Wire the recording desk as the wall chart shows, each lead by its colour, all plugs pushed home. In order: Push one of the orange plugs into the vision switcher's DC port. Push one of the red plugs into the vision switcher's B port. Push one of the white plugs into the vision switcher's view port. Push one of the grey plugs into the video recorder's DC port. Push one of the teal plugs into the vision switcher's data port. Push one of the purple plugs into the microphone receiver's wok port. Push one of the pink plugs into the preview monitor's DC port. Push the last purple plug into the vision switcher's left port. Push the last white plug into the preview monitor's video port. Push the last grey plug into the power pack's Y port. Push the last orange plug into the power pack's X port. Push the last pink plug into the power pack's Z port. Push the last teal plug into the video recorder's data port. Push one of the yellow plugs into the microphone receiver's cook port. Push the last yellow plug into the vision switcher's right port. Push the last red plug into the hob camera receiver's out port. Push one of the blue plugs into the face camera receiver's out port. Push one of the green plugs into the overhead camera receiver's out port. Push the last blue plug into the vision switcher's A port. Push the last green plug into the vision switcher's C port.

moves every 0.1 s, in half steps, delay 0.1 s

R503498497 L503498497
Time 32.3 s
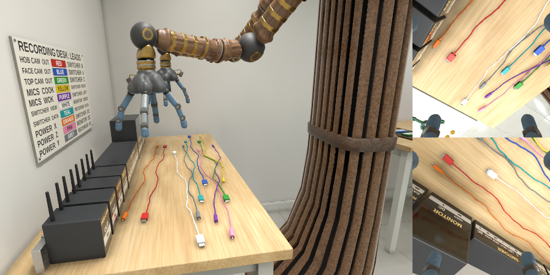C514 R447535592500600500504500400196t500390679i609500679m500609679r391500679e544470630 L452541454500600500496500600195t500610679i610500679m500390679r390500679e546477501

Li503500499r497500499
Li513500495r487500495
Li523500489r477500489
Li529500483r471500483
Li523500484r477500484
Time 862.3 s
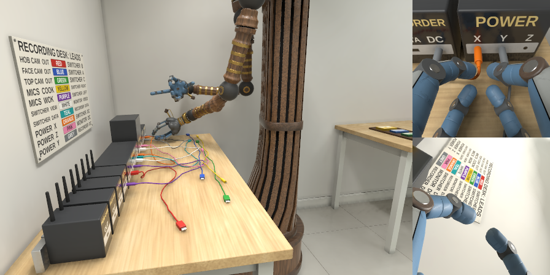C514 R445521635468493406482402513026t500477663i646500658m500523663r354500658e572527692 L413598650411544489461437567027t500524679i523500679m500477679r477500679e530523580

L534484474500500498500
L549480452t500501500
L556476436502500498500
L561480422502500498500
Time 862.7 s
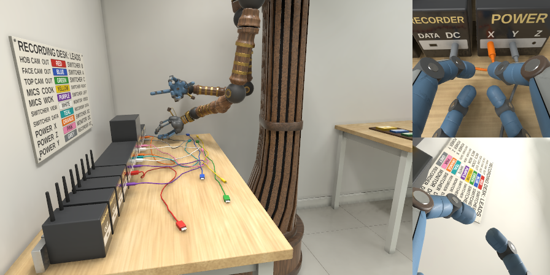C514 R445521635468493406482402513026t500477663i646500658m500523663r354500658e572527692 L421594643412546490459437566030t500525679i525500679m500475679r475500679e539526573

L558482418502500500500
L552484438510498505500
L544484469523496510500
L537486487529494512500
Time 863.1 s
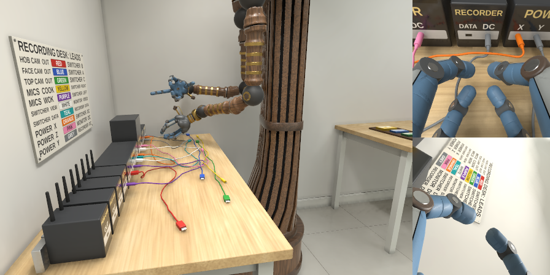C514 R445521635468493406483402513026t500477663i646500658m500523663r354500658e572527692 L433591629412546493459433562030t500525679i525500679m500475679r475500679e559528560

L534486498533494512500
L534484502535496514500
L534482502535498514500
L534482500535500512500
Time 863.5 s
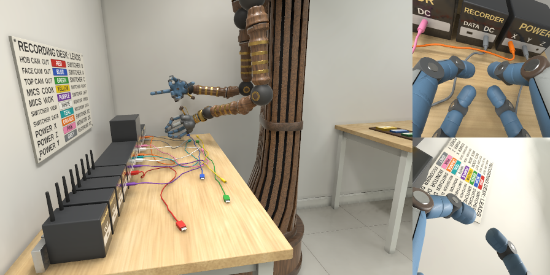C514 R445521635468493406482402513026t500477663i646500658m500523663r354500658e572527692 L440587629408540500464416541030t500525679i525500679m500475679r475500679e569527555

L534482498537502509500
L534482498537502507500
L534482496537502507500e530490468
L534480496536504505500
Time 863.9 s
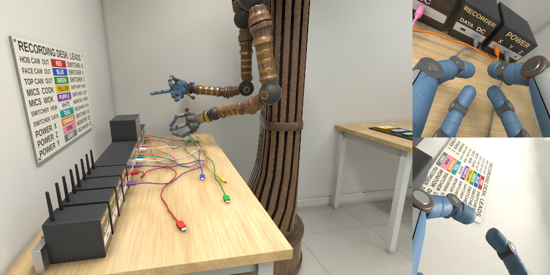C514 R445521635468493406483402513026t500477663i646500658m500523663r354500658e572527692 L447583629406533511469406517030t500525679i525500679m500475679r475500679e578526549

L534480494536506503500
L534478492536506503500
L535478492536506503500
L534476492536508501500
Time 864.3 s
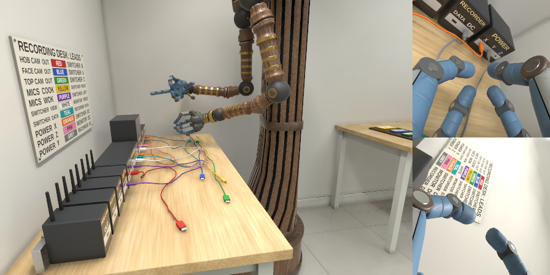C514 R445521635468493406483402513026t500477663i646500658m500523663r354500658e572527692 L455578629406525524472405488030t500525679i525500679m500475679r475500679e586522540

L534478492534510498500
L531478488534512496500
L533476488536512496500
L533476488534512494500
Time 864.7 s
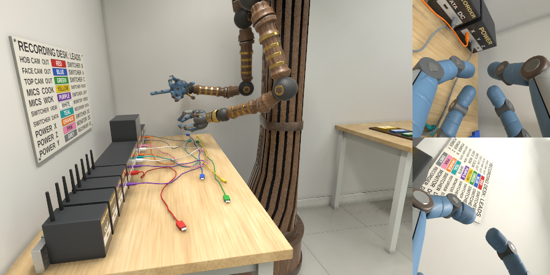C514 R445521635468493406483402513026t500477663i646500658m500523663r354500658e572527691 L461573627409521536467411469030t500525679i525500679m500475679r475500679e590520532

L531476488534514492500
L531476488533514490500
L531478488529514490500
L525482488523512490500
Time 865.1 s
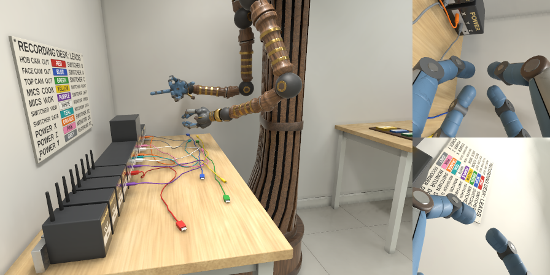C514 R445521635468493406482402513026t500477663i646500658m500523663r354500658e572527691 L469568625415516551456425450030t500525679i525500679m500475679r475500679e588514514

L517488491516510493500
L508492497
L504496500502502500500
hold
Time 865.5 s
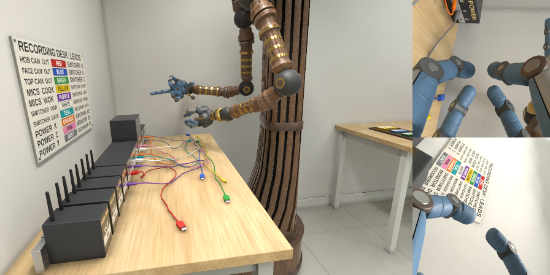C514 R445521635468493406482402513026t500477663i646500658m500523663r354500658e572527691 L471566624418516556451431447030t500525679i525500679m500475679r475500679e585512508

hold
L502500502
hold
L502500502
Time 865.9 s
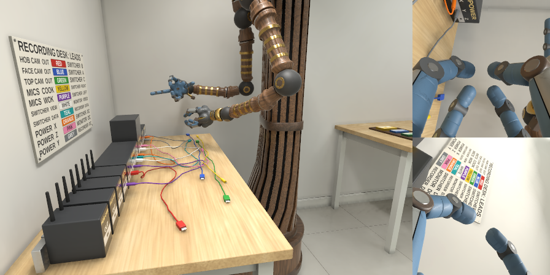C514 R445521635468493406482402513026t500477663i646500658m500523663r354500658e572527692 L471566624418515556451431447030t500525679i525500679m500475679r475500679e584512508

L502500504
hold
hold
hold
B500503503
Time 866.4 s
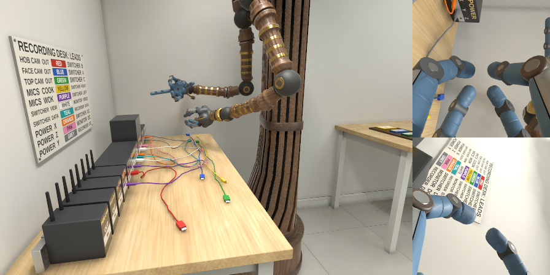C514 R445521635468493406482402513026t500477663i646500658m500523663r354500658e572527692 L471566624418516556451431447030t500525679i525500679m500475679r475500679e584512508

B499512510
B497526521
B496539531
B495549538
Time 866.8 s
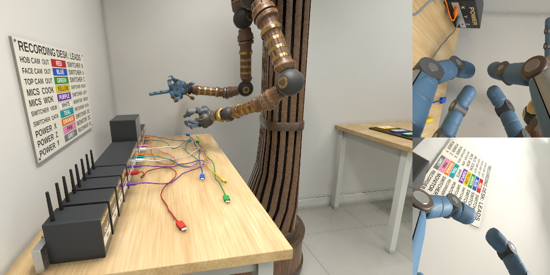C514 R445521627471492405482403513026t500477663i646500658m500523663r354500658e569527686 L471566617417516553453431446030t500525679i525500679m500475679r475500679e588512503

B494553541
B494552541
B495546537
B496537530
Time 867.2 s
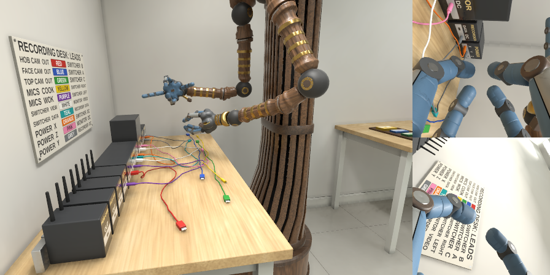C514 R446521585483493402481402510026t500477663i646500658m500523663r354500658e563527662 L474566579411515543459431440030t500525679i525500679m500475679r475500679e603512482

B498524520
B499510509
hold
hold
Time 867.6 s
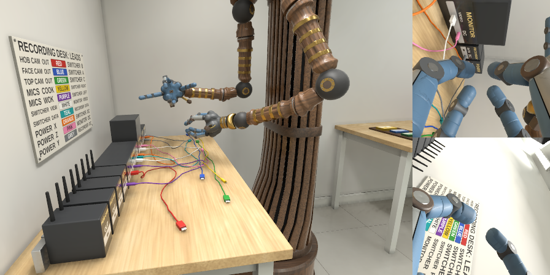C514 R449521566489493401480402509026t500477663i646500658m500523663r354500658e560527649 L477566561408515537463431438030t500525679i525500679m500475679r475500679e612513473

hold
hold
hold
hold
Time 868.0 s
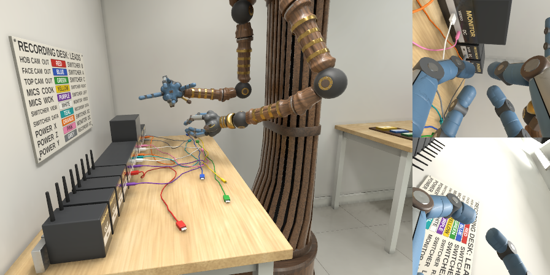C514 R449521568489493401480402509026t500477663i646500658m500523663r354500658e560527650 L476566563408516537463431438030t500525679i525500679m500475679r475500679e612512473

hold
hold
hold
R503516521506502499500t500501500m500499500
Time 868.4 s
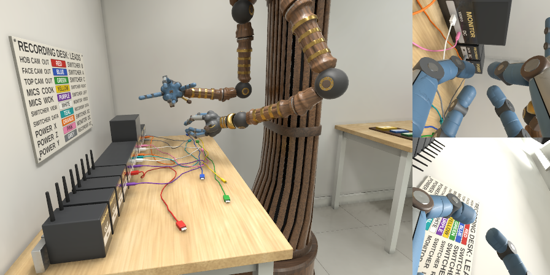C514 R449521567489493401480402509026t500477663i646500658m500523663r354500658e560527649 L477566562408516537463431438030t500525679i525500679m500475679r475500679e612512473

R504536541512506500500
R507552560518510499500
R510564570523510495500
R515568575525510494500
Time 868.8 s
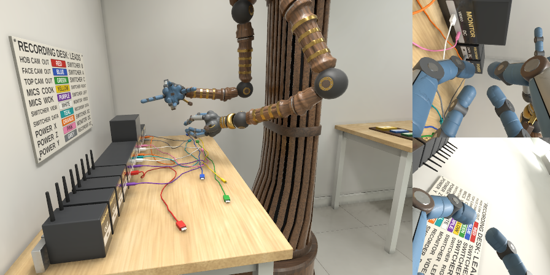C514 R449528575485501401480402502025t500478663i646500658m500522663r354500658e564526653 L477566562408516537463431438030t500525679i525500679m500475679r475500679e612512473

R519568574527508492500
R526568571530508490500e536486544
R531566567532506489500e535484548
R533562562534506487500
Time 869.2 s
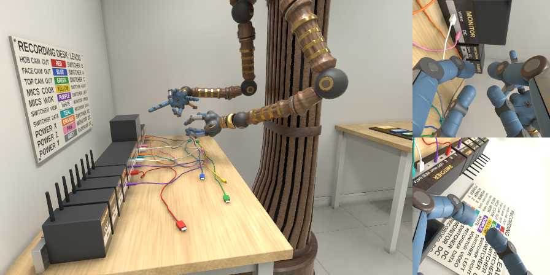C514 R453544591479522405473405484024t500478663i646500658m500522663r354500658e572524661 L477566563408516537463431438030t500525679i525500679m500475679r475500679e612512473

R534558556534506487500
R533550549535504485500
R532544545535504485500
R528538543533506485500
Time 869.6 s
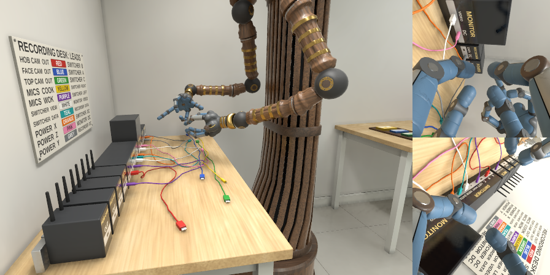C514 R460559605479550416461417460024t500478663i646500658m500522663r354500658e580519671 L477566563408516537463431438030t500525679i525500679m500475679r475500679e612512473

R527532538533506485500
R523528536535508485500
R519522533534510487500 L502498498
R516516531534510489500 L504496488
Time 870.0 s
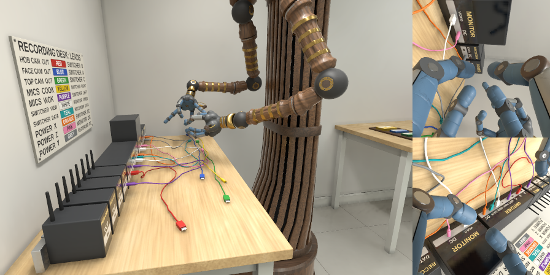C514 R466567614481571433450434444024t500478663i646500658m500522663r354500658e582517676 L477566563408515537463431438030t500525679i525500679m500475679r475500679e612512473

R512512528532512489500 L505494479
R509508524532516491500 L507490469
R505504521531518493500 L506488462
R504500517529522494500 L506488456
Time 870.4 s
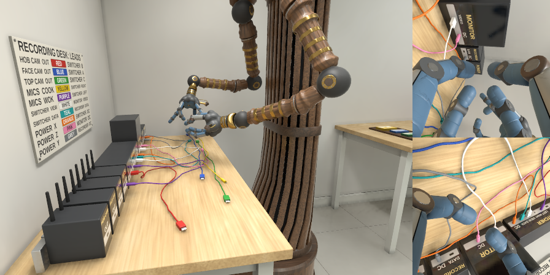C514 R468571622481587454439453436024t500478663i646500658m500522663r354500658e582517677 L477564557408516537463431438030t500525679i525500679m500475679r475500679e613510468

R504500511529524494500e494502497 L508488459
R506502503525526496500 L507490469
R507506495523528495500 L503492480
R512512486519530495500 L503496490
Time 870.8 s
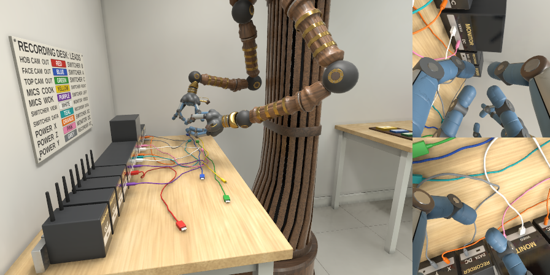C514 R468571624479594473427466440024t500478663i646500658m500522663r354500658e582517676 L478563550408516537463431438030t500525679i525500679m500475679r475500679e614506463

R521522479515532494500
R531534468512534490500
R539544457510532487500
R546552448507530483500
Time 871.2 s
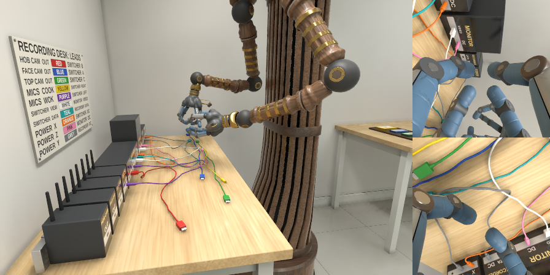C514 R474578619480598491411478460024t500478663i646500658m500522663r354500658e581519669 L479562549408516537463431438030t500525679i525500679m500475679r475500679e614506462

R553560443505528481500
R555562439505526481500
R555558439505522481500
R543544452502516484500
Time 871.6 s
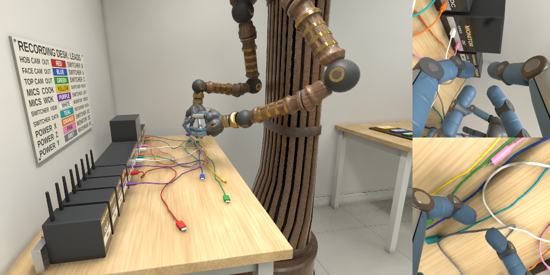C514 R484590608491600498403491477024t500478663i646500658m500522663r354500658e579521664 L479562549408516537463431438030t500525679i525500679m500475679r475500679e614506462

R529528466502512488500e484508486
R516512484
hold
R502500502
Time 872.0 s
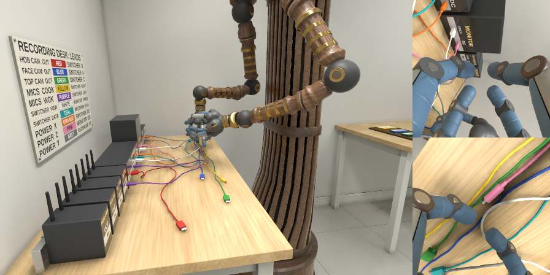C514 R491597600499600501401499486024t500478663i646500658m500522663r354500658e576523661 L479562549408516537463431438030t500525679i525500679m500475679r475500679e614506462

hold
hold
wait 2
R500498502 L502500500
hold
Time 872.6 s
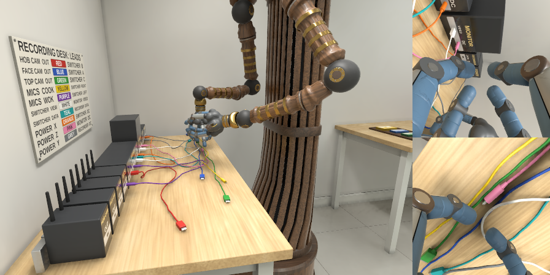C514 R491597601500600500401500486024t500478663i646500658m500522663r354500658e576523661 L479562549408515537463431438030t500525679i525500679m500475679r475500679e614506462

R502500502
L502498500
hold
R500504502500496500500t500505500m500495500
R500512502500486500500
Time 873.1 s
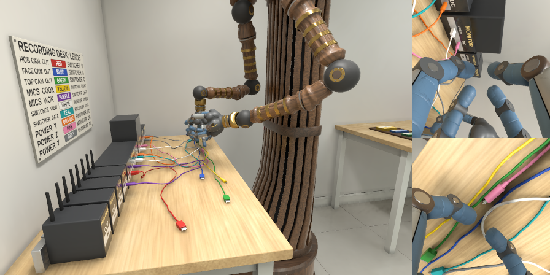C514 R491597601500600500401500485024t500478663i646500658m500522663r354500658e576523661 L479562549408516537463431438030t500525679i525500679m500475679r475500679e614506462

R498522502500476498500t500505500m500495500
R497530504500470498500t500502499i499500500m500496498
R497532504500472500500t500501500i500499500m500498500
R499530504500482502500i502500498
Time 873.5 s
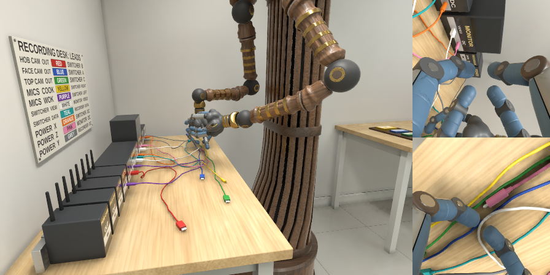C514 R490601601501600500405501470013t500484663i645500658m500516663r354500658e574523661 L479562549408516537463431438030t500525679i525500679m500475679r475500679e614506462

R502524502
R502520502500498500500i503500497
R502516500
R502514500
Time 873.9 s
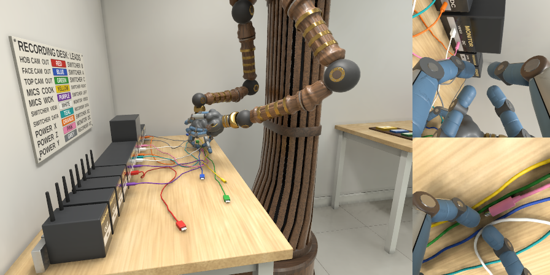C514 R490607602500600501407501462012t500484663i644500659m500516663r354500658e573523661 L479562549408516537463431438030t500525679i525500679m500475679r475500679e614506462

R500510500i503500497
hold
R502504502t500497500m501505501
Rt500496500m501506501
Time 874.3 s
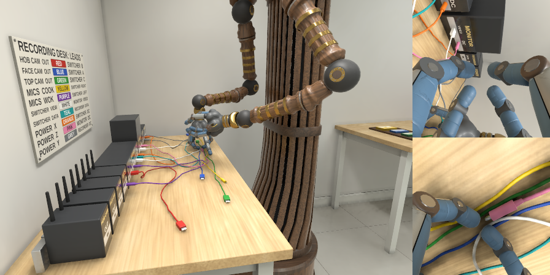C514 R489609601500600501408501462011t500484663i643500660m500514662r354500658e573524660 L479562549408515537463431438030t500525679i525500679m500475679r475500679e614506462

hold
Rm500506502
Rt500494502m500509503
hold
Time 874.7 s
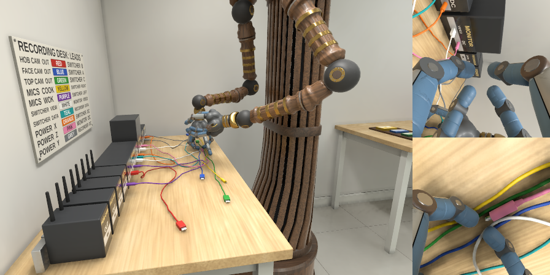C514 R489609602500600500408500462016t500482662i643500660m500517661r354500658e573524661 L479562549408515537463431438030t500525679i525500679m500475679r475500679e614506462

Rt500491502m500511503
R504502501m500510503
Rt500491502m500512503
Rt500492502m501510504
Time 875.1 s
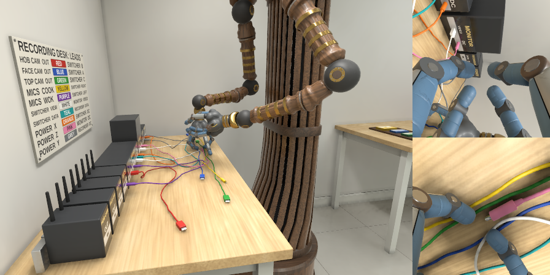C514 R490609601500600500407500462030t500475662i643500660m500524661r354500658e573524661 L479562549408515537463431438030t500525679i525500679m500475679r475500679e614506462

Rt500491502m501512504
Rt500493502
Rt500492502m501512503
hold
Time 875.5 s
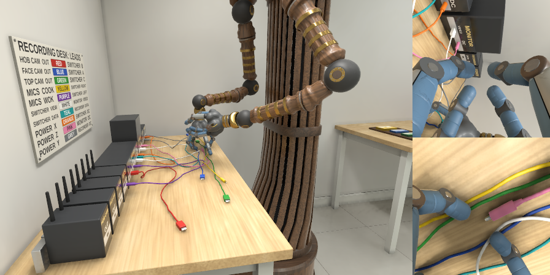C514 R490609601500600500407500462044t500468662i643500660m500531662r354500658e573523661 L479562549408515537463431438030t500525679i525500679m500475679r475500679e614506462

R504504503t500492503m501512504
Rt500493503
Rt500492506m501512508
Rt500493505m501511508
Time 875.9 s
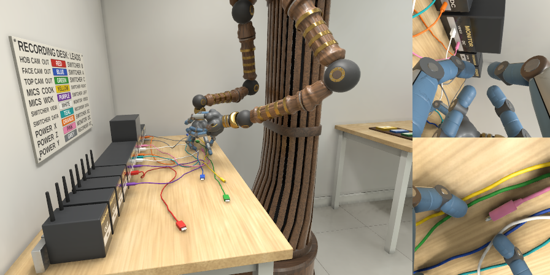C514 R490609601500600500407500462055t500463663i643500660m500537663r354500658e574523661 L479562549408515537463431438030t500525679i525500679m500475679r475500679e614506462

Rm501511509
Rt500495503m501510508
Rt500496502m501510508
Rt500498501
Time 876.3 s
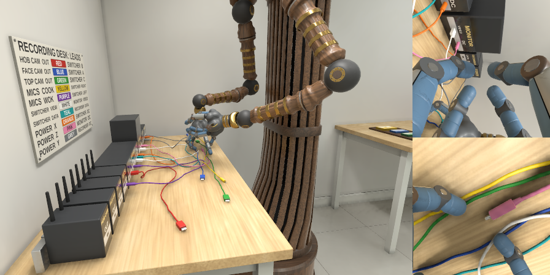C514 R490608601500600500407500462057t500462665i643500660m500538666r354500658e574523661 L479562549408515537463431438030t500525679i525500679m500475679r475500679e614506462

R504510503t500495504m501515511
R504510503500500498500t500497502
Rt500499501m501516511
Rt500501499m501517510
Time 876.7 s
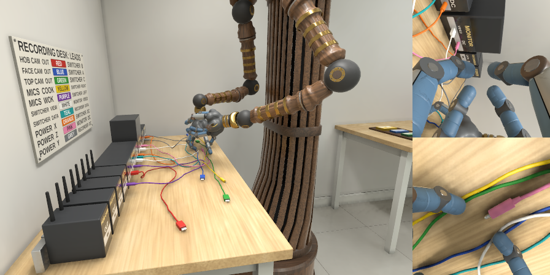C514 R490608601499600500407499462057t500460666i643500660m500537669r354500658e574523662 L479562549408515537463431438030t500525679i525500679m500475679r475500679e614506462

Rt500503499m501518510
Rt500501503m501519510
Rt500500504
Rt500499504m501520509
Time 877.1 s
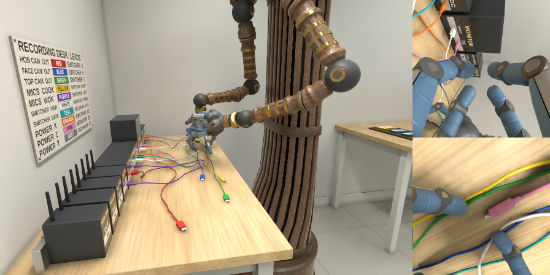C514 R490607601498600499407498462056t500462666i643500660m500537670r354500658e575523662 L479562549408515537463431438030t500525679i525500679m500475679r475500679e614506462

R502514502
R502506502m501521508
R500496502t500503498i503500498m501502496
R498484502t500512494m500492492
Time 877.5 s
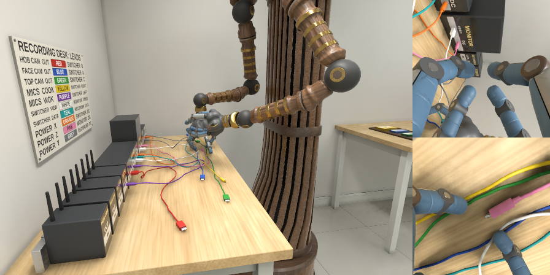C514 R490607602498600499407498462057t500462669i643500660m500538672r354500658e575523662 L479562549408515537463431438030t500525679i525500679m500475679r475500679e614506462

R498474500501504496500t500512494m500488491
R502468498500510498500t500507496m500487494
R504470499500520500500m500491497
R506472499500528500500m500493499
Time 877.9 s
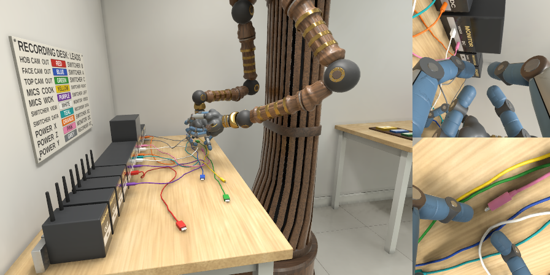C514 R490602601500600500406500465037t500474663i646500658m500530664r354500658e575523661 L479562549408516537463431438030t500525679i525500679m500475679r475500679e615506462

R506476499500526498500t500501500m500495500
R502482498500520498500t500503500
R502490498500512500500t500502499i499500501m500498498
Rt500504498i496500504m500495497r502500502
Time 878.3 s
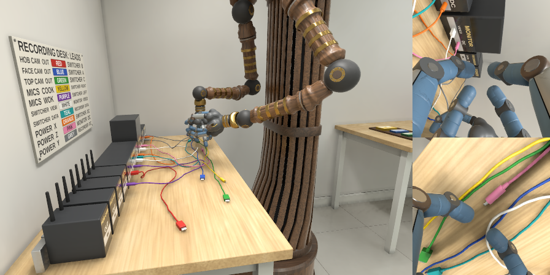C514 R491597601501600500401500483028t500475663i646500657m500523663r354500658e576523660 L479562549408515537463431438030t500525679i525500679m500475679r475500679e614506462

Rt500501500i501500500m500499500r500500499
Rt500502499i498500501m500496498r501500501
Rt500504498i496500503m500494497r504500504
R501508496t500499501i502500498m500501501r497500497e492500503
